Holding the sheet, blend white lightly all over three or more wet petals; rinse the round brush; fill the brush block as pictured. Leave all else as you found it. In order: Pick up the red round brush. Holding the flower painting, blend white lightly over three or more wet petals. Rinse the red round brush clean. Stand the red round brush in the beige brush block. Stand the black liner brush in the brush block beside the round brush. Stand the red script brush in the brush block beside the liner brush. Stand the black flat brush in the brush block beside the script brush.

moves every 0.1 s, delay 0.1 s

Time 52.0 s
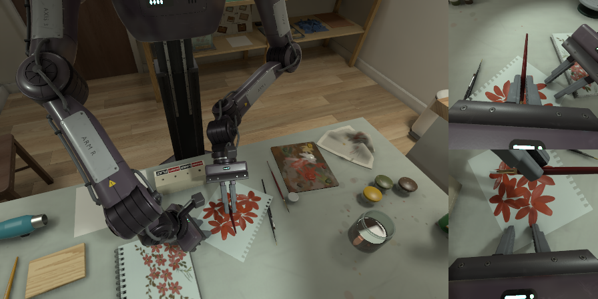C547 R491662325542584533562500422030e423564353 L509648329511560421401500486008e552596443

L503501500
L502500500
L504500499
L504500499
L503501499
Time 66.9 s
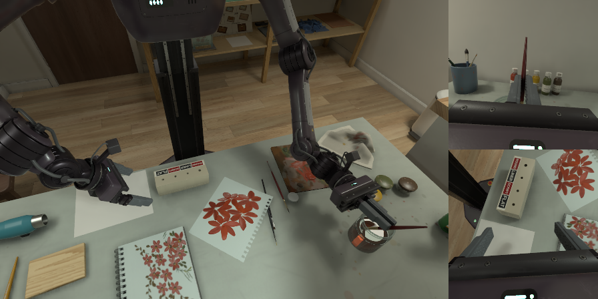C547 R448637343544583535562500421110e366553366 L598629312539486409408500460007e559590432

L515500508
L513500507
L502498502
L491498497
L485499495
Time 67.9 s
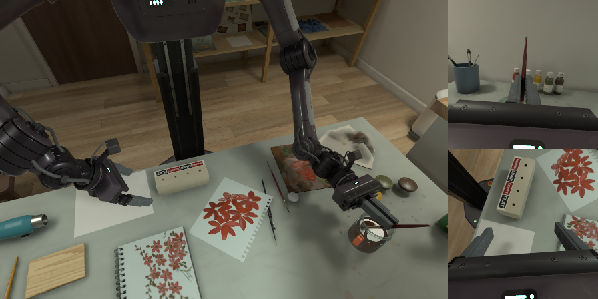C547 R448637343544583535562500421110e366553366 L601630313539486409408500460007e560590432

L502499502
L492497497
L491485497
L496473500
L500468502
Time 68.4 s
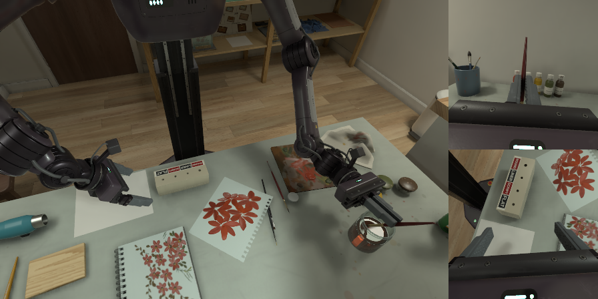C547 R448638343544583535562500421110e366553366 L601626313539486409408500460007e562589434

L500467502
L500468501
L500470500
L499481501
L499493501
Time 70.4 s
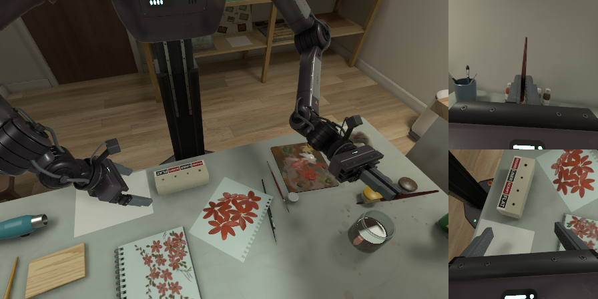C547 R448637343544583535562500421110e366553366 L589606318540488409408495461007e573583448

L469506510498501517500
L471506509498502518500
L471505509498502519500
L471505509498502519500
L472505509497502518500
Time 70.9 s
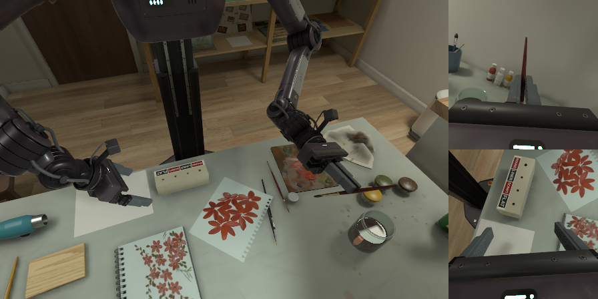C547 R448637343544583535562500421110e366553366 L572609323539498408414463464007e569586454

L472504510497502518500
L473503510498502519500
L474502510498502519500
L474501510498502519500
L475500510498502518500
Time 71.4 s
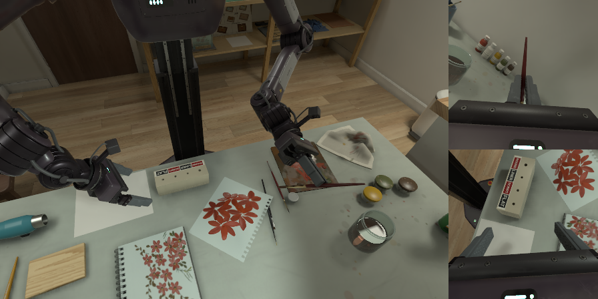C547 R447637343544583535562500421110e366553366 L557611328535508407432434469007e564589459

L476500510498502518500
L477500510498502519500
L477500511498501519500
L477500511498501518500
L478499511498501518500
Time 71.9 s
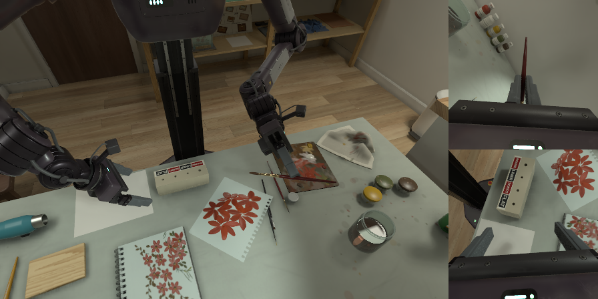C547 R447637343544583535562500421110e366553366 L544612333528516405459413474007e561590464

L479499512498501518500
L478499512498500519500
L478498512499499519500
L479499512499499518500
L479499512499499518500
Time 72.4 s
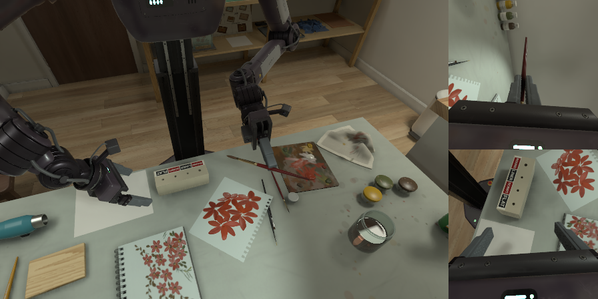C547 R447637343544583535562500421110e366553366 L531611340521522405493403476007e556591470

L479499513500498518500
L480499513500497518500
L481499513500496518500
L481500513501496518500
L480500513501496518500
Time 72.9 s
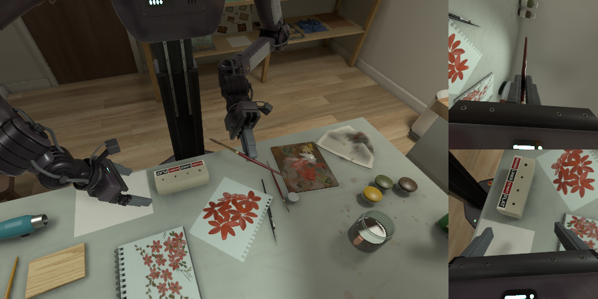C547 R447637343544583535562500421110e366553366 L520611346517529406528407477007e549593475

L481500514502495518500
L482500514502495518500
L483502514502495518500
L483502514502495518500
L484502514502495518500
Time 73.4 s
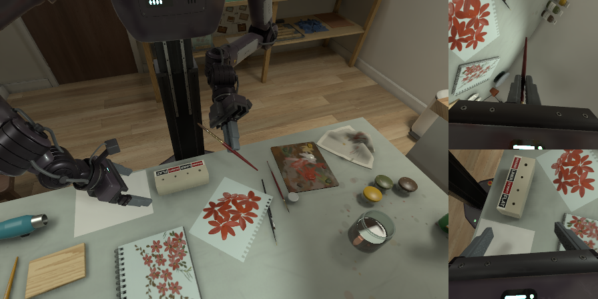C547 R447637343544583535562500421110e366553366 L509612353515538409561424478007e539593481

L486503514501495518500
L486504514501495518500
L486504514502495518500
L487505514502496518500
L488506514501496518500
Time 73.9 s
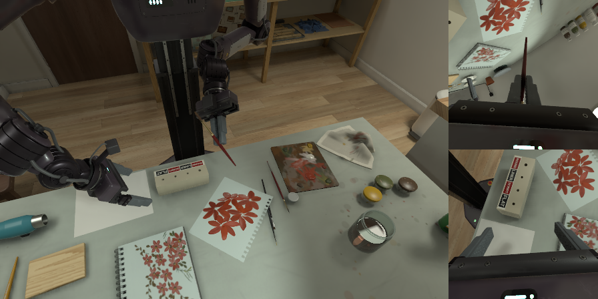C547 R447637343544583535562500421110e366553366 L501614361509545411585450483007e532591487

L489507515501495518500
L488508515502495518500
L488509514502495518500
L487510512502496517500
L484512506502497514500
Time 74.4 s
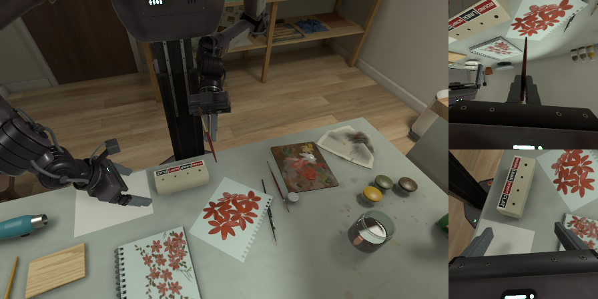C547 R447637343544583535562500421110e366553366 L494619368500550413598483491007e531587493

L482513499501497511500
L483512496500498508500
L487510496500499506500
L493510498500499503500
L499511500
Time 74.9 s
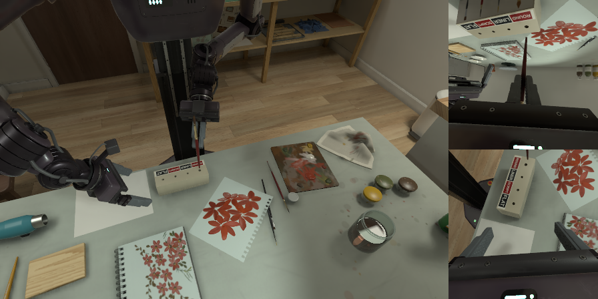C547 R447638343544583535562500421110e366553366 L485625367495551414600500495007e527588492

L501507501
hold
hold
hold
L501500503
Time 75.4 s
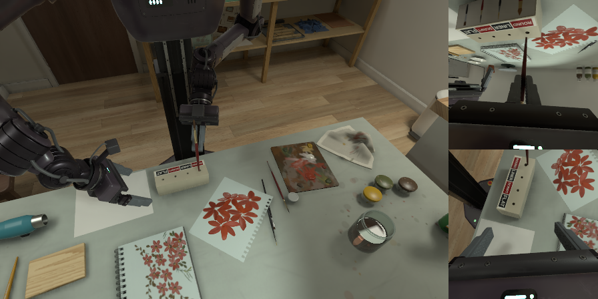C547 R447637343544583535562500421110e366553366 L485628367496551414600500495007e527589492

L501500505
L502501506
L502502505
L501502503
L500503501
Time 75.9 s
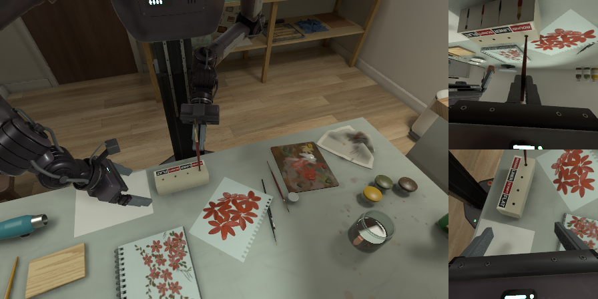C547 R447637343544583535562500421110e366553366 L485629368496551414600500495007e528588493

L500504500
L501505501
L501505501
L500505501
L500505501
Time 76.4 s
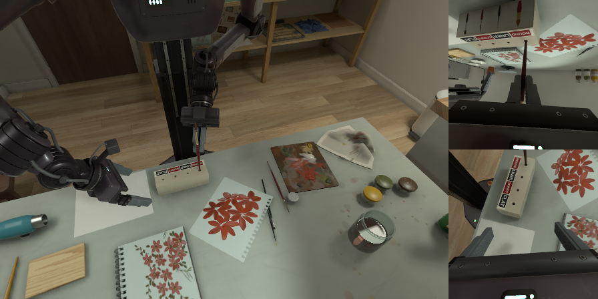C547 R447637343544583535562500421110e366553366 L485632368496550414600500495007e528588492

L501505501
L501505501
L501505501
L501505501
L500505501
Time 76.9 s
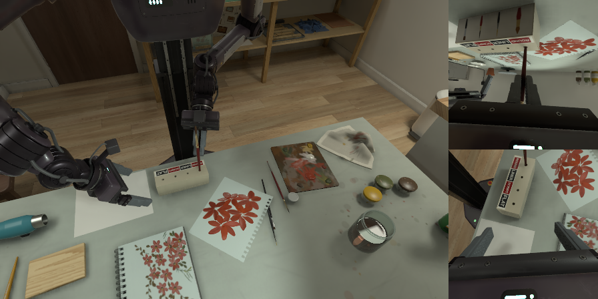C547 R447637343544583535562500421110e366553366 L485635368496550414600500495007e528589492

L500505501
L501505501
L501505501
L501505501
L500505500
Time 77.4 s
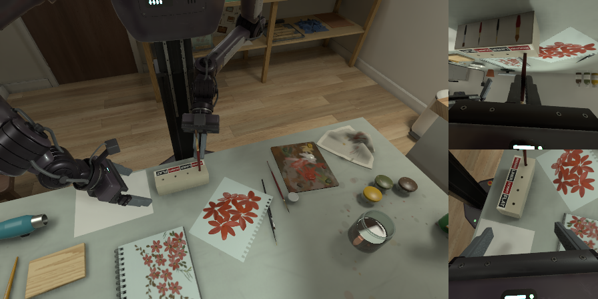C547 R447637343544583535562500421110e366553366 L485638368496551414600500495007e528589491

L500505500
L501504501
L501502501
hold
hold
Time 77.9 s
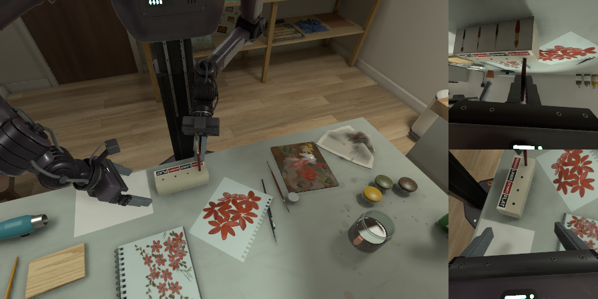C547 R447637343544583535562500421110e366553366 L485640368496550414600500495007e528590491

L500500502500500500513
hold
hold
L501499501
hold
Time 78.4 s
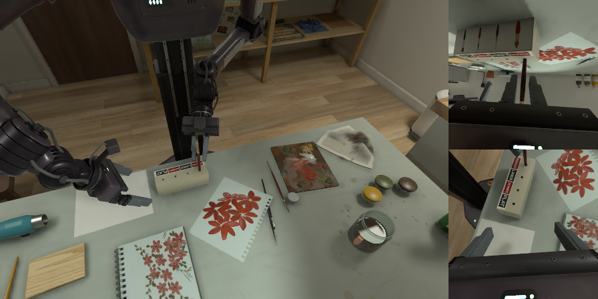C547 R447637343544583535562500421110e366553366 L485640368496551414600500495020e528590491

L501499506
L501498515
L503496522
L507494527501500500500
L518492524505499500500
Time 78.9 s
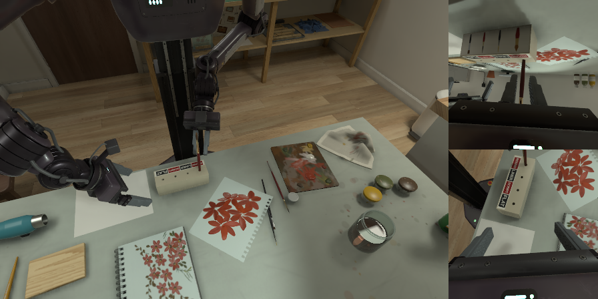C547 R447637343544583535562500421110e366553366 L486639375496551414600500495020e530587494

L533490516509498500500
L538494501511498501500
L535500485513498501500
L530505472513497500500
L526509464514497500500
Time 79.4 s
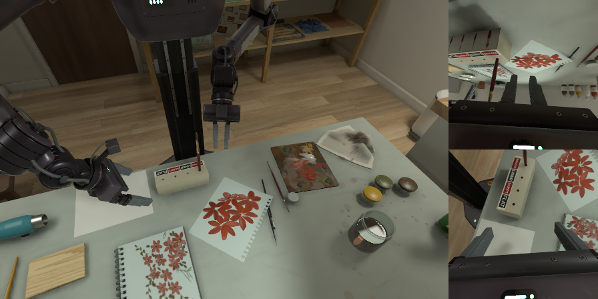C547 R448637343544583535562500421110e366554366 L503637375498567426600501498020e539582497

L525511461514497501500
L525510460514497501500
L525510461514498500500
L525510461514498500500
L525510462514497501500
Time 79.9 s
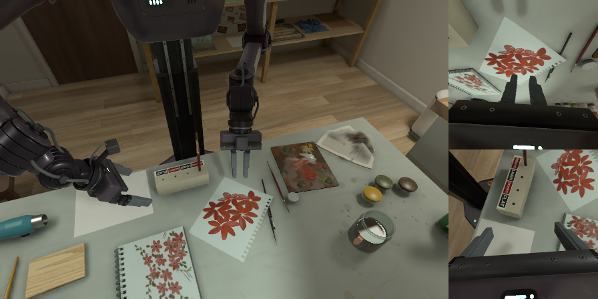C547 R447637343544583535562500421110e366553366 L517643353501584446600501504020e533597475

L524510462514497501497
L523510462514498500500
L524509461513498500500
L525509464513498501500
L524509468513498501500
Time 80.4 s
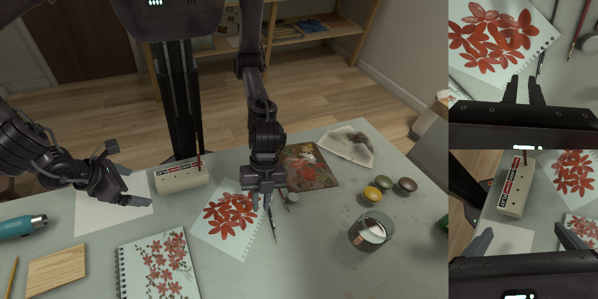C547 R447638343544583535562500421110e366553366 L530649331502595470600500509017e524602441

L520509477511498501500
L516508487508499500500
L510505495505500500500
L505501499
hold
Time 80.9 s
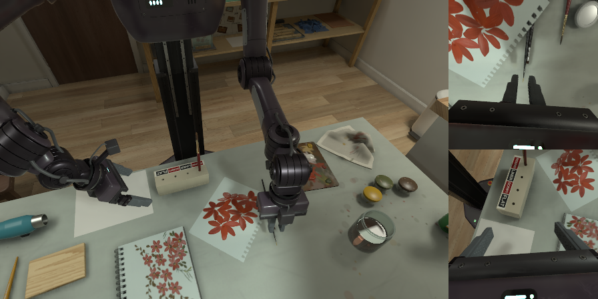C547 R447637343544583535562500421110e366553366 L539653321501599487599500511017e527596419

hold
hold
hold
hold
L502500501
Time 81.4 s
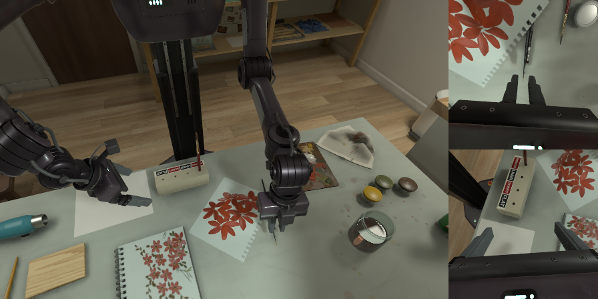C547 R447638343544583535562500421110e366553366 L539653321501599487599500511017e527596419

hold
hold
L501501501501500500500
L500512502507499501500
L500522502513499502500
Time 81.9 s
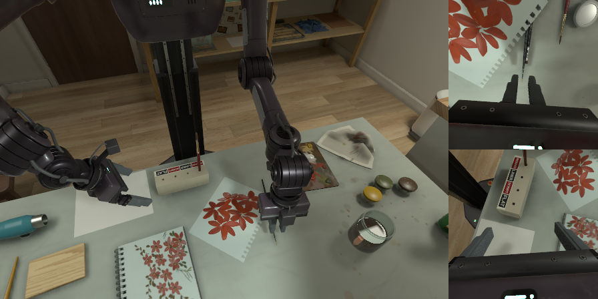C547 R447637343544583535562500421110e366553366 L539655321501599489599500511017e527595418

L500520501510499501500
L500513501
L500507503
L501503502
hold
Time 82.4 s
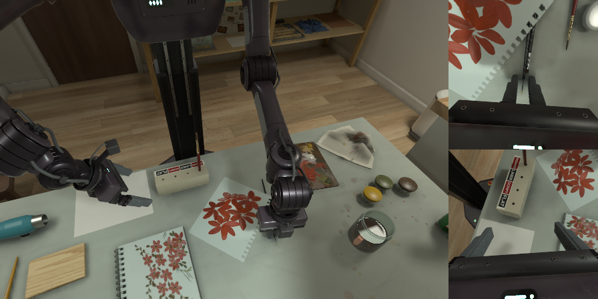C547 R447637343544583535562500421110e366553366 L539663321500600500599500513017e528591410

hold
hold
L500500501500500500482
hold
hold
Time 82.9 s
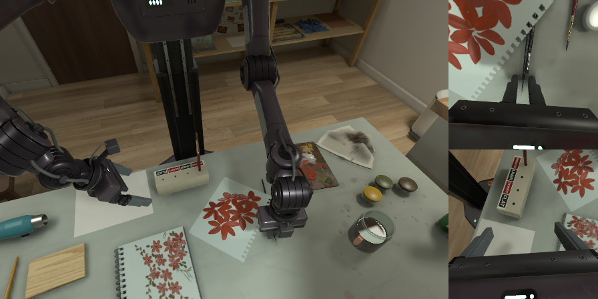C547 R447637343544583535562500421110e366553366 L539663321500600500599500512017e528591410

hold
hold
hold
hold
hold
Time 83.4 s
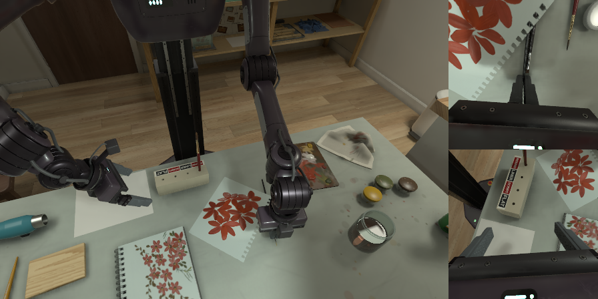C547 R447637343544583535562500421110e366553366 L539663321500600500599500512002e528591410

L502500494
L503500486499500500500
L503497480498500500500
L503494477495500500500
L503487476490500499500
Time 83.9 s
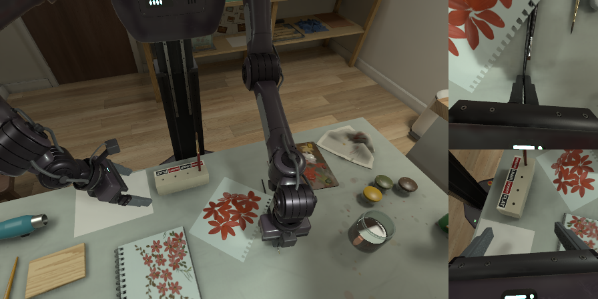C547 R447638343544583535562500421110e366553366 L540663314500600498599500513002e529587404

L503481479485500498500
L503473485482500498500
L502468492482500498500
L500464500482500498500
L496462508482501498500
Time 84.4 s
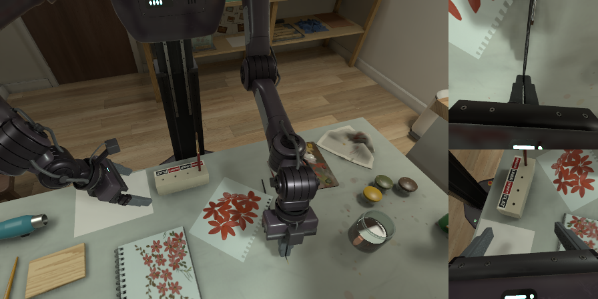C547 R447637343544583535562500421110e366553366 L541649305504595469599500512002e528591410

L488466519482501498500
L480471528483501499500
L474475534483502499500
L472477537483503499500
L471479538483503500500
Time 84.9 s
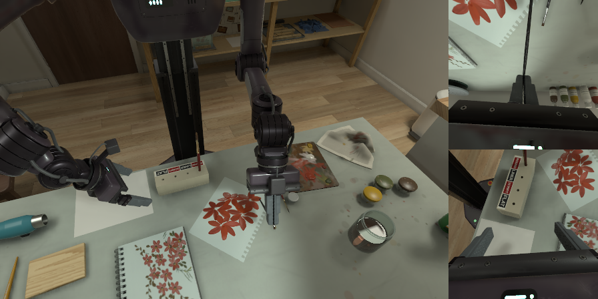C547 R447637343544583535562500421110e366553366 L531633318505579439600501510002e525601438

L471480539484502500500
L471481540484502499500
L471482540483503499500e506488555
L471482541483503500500e502483554
L472483542483502500500
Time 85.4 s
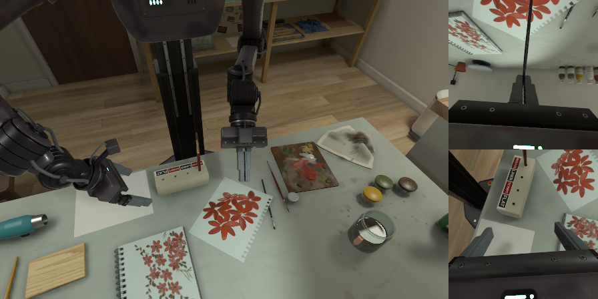C547 R447637343544583535562500421110e366553366 L515621339502556417600502504002e528599471

L472485543483502499500
L472486543483502499500
L473487543483502499500
L473488543484502499500
L471490540484502500500
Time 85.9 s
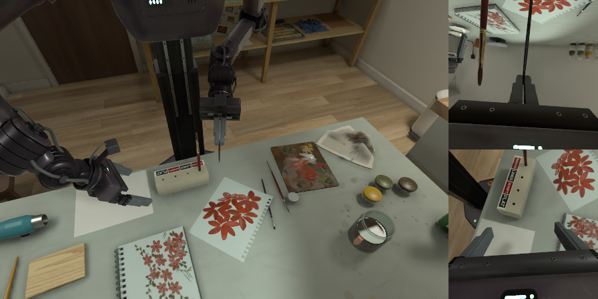C547 R447637343544583535562500421110e366553366 L499613363499528404600502499002e531585496

L470493534485502500500
L469495523488502499500
L469497512491502499500
L470500501493501500500
L473501492495501500500
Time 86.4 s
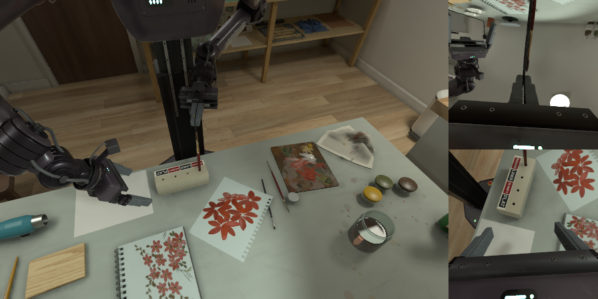C547 R447637343544583535562500421110e366553366 L483610376496506400600500496002e529579503

L482503483497501500500
L493504477
L500505478
L503505483
L502507491
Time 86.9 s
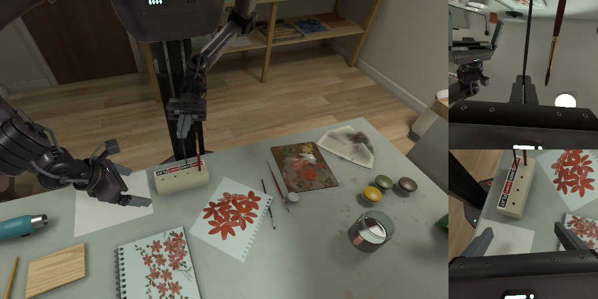C547 R447638343544583535562500421110e366553366 L476612365495502400600500495002e521586495

L501510499
L501507501
hold
hold
hold
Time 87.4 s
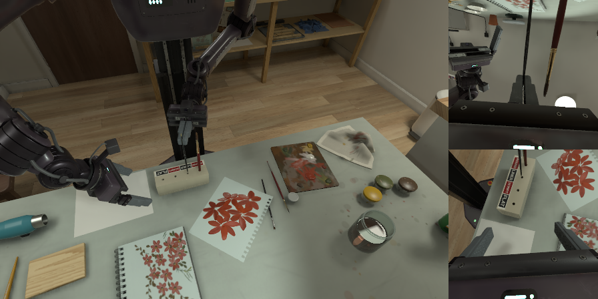C547 R447637343544583535562500421110e366553366 L476615363495502400600500495002e520588493

hold
L500501501
L500502500
L500502500
L501503501
